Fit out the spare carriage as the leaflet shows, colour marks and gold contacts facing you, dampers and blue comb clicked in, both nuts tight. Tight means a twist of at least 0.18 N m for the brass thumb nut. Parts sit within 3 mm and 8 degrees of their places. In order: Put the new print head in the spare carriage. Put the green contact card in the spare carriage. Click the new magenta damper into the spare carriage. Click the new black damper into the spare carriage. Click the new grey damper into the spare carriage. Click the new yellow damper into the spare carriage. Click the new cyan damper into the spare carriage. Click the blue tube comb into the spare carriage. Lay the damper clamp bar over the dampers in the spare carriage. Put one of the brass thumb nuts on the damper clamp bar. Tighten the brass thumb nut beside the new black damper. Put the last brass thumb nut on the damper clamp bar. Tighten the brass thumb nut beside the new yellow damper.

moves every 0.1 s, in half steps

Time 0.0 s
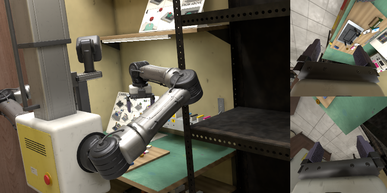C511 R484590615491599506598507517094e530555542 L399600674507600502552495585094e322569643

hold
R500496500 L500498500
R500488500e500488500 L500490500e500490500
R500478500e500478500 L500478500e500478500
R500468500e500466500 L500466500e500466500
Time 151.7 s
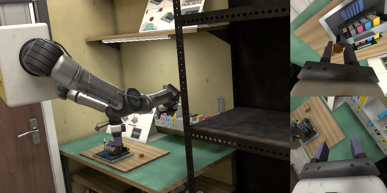C511 R512612668480571568596500528062e473570572 L447647675500600500495500600034e377569700

L500500500500492500500
L502500501500456500500
L500500500500418500500
L501500498500398500500
L500500500500396500500
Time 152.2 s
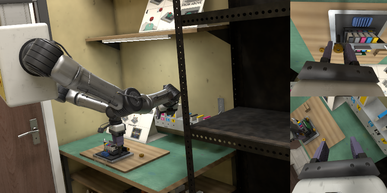C511 R512612668480571567596500528062e473570572 L448647675500600500439500579034e375572698

L500500500500394500500
L500500500500394500500
L501500498500396500500
L500500500502396501500
L500500500500394500500
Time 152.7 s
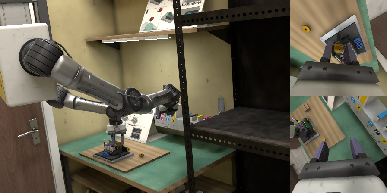C511 R512612669480571568596500528062e473570572 L448647675500600500400500494034e371578693

L500500500500394500500
L498502499500396500500
L500500500500394500500
L501500498500396500500
L500500500500394500500
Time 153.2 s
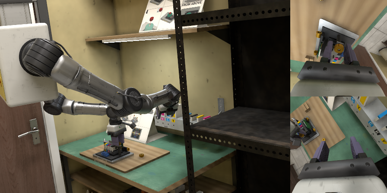C511 R512612669480571567596500528062e473570572 L448647675500600500450500414034e368586686

L500500500500396500500
L500500500502394501500
L501500498502396501500
L501502498500394500500
L500502500500394500500
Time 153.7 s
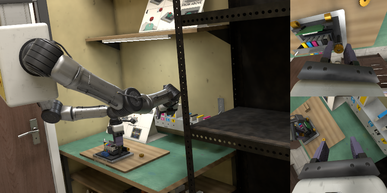C511 R512612668480571567596500528062e473570572 L448647675500600500544500410034e366594676

L500500500500396500500
L500500500501394498500
L500500500500394500500
L500500500500396500500
L500500500502396501500
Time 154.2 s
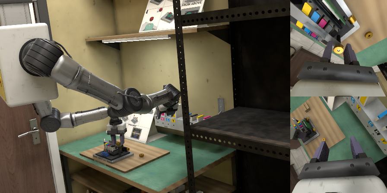C511 R512612669480571567596500528062e473570572 L448647675500600500599500487034e367601662

L500500500502396501500
L501500498500394500500
L501500498500394500500e518516438
L500500500500396500500
L501500503502396501500
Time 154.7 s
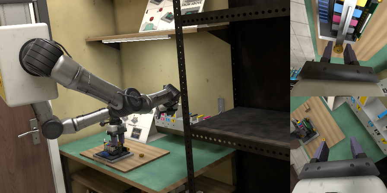C511 R512612668480571567596500528062e473570572 L448647675500600500573500568034e372606645

L502500501502394501484
L501500498500394500500e532502437
L501500498500404500500
L500500500502438501500
hold
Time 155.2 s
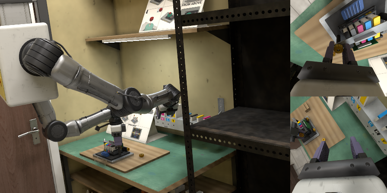C511 R512612668480571567596500528062e473570572 L448647675500600500495500600025e380607630

hold
hold
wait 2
L499500502500500500490
L499500502500508500500
L499500502500544500500
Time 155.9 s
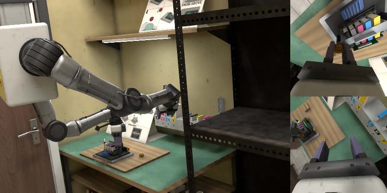C511 R512612668480571567596500528062e473570572 L448647675500600500502500600024e380607630

L499500502500582500500e468502552
L499500502500602500500
L499500502500606500500
L499498502500606500500
L499498502500606500500e471488572
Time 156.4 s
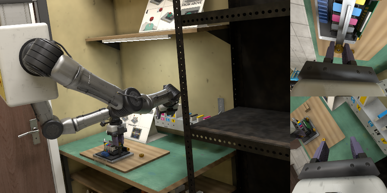C511 R512612668480571567596500528062e473570572 L448647675500600500575500566024e372606645

L499498502500608500500
L499498502500606500500
L499498502500606500500
L499498502500606500500
L501498503500606500500
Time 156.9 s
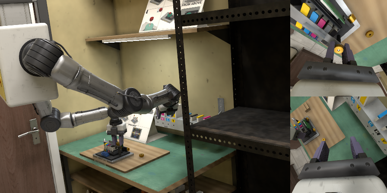C511 R512612668480571568596500528062e473570572 L448647675500600500594500465024e367601662

L501498503500606500500
L501498503500608500500
L499498502501608498500
L499498502501606498500
L499498502500606500500
